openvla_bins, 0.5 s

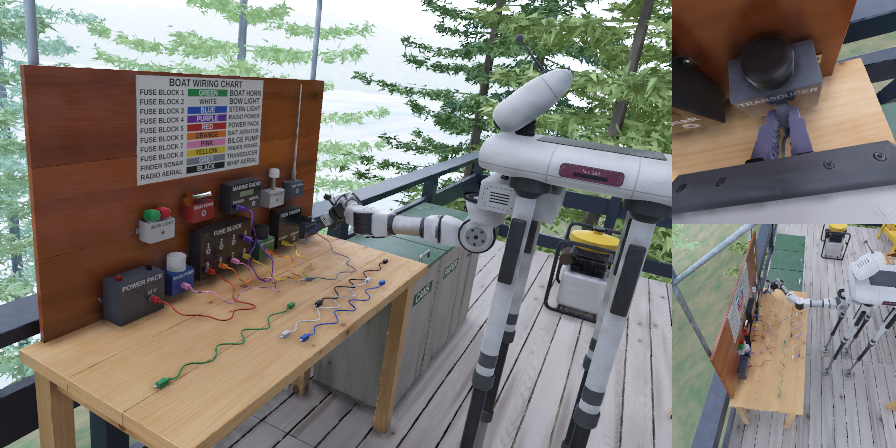R -91 28 2151, -68 51 53, 50 -20 84, 13. Base. Camera 732, 11 -95 -30

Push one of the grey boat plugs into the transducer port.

128 128 128 127 127 129 60 128 128 128
